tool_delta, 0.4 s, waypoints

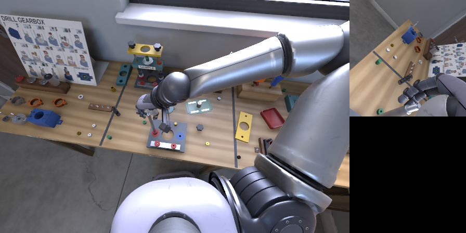R -89 428 221, 1 100 -1, -94 1 33, 24, tips 13 21 105, 20 58 106, 6 58 106, -9 34 55. Base. Head -6 63. Camera 617, 0 89 45, 100 0 0

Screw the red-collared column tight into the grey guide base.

R499501499499499492499t500500500i500500500m500500500r500500500 B500500500 E500499
